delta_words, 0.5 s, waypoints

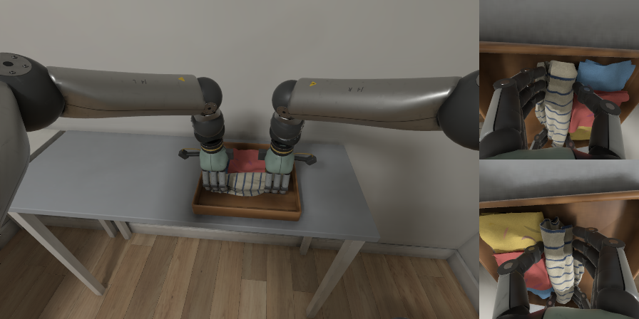R 105 518 499, -2 99 16, -8 16 -98, 43, tips 0 -31 145, 23 29 146, 0 29 147, -23 29 147. L -65 519 510, 4 99 16, 9 -17 98, 42, tips 0 31 145, 23 -29 147, 0 -29 146, -23 -29 146. Base. Camera 553, 0 66 76, 100 0 0

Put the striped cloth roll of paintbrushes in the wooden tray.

R up 2 near 8 tipaway 6 close 1t500500500i500500500m500500500r500500500 L up 2 near 8 tipaway 5 open 1t500499500i500500500m500500500r500500500 B500501500
